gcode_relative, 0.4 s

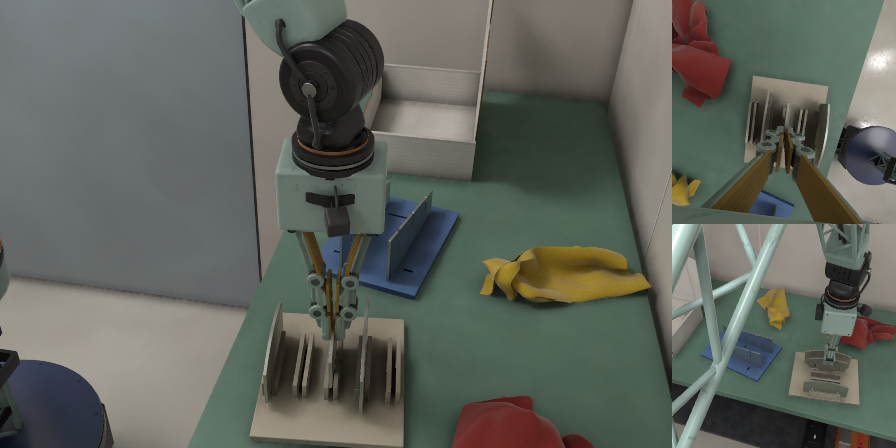R 803 -192 105, 1 0 -100, -99 -11 -1, 3. Camera 937 -884 743, -15 81 -57, 98 19 1

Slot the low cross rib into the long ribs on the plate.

G91 G1 X-0.3 Y0.1 Z57.9 A0.0 B0.0 C0.0 S0.0
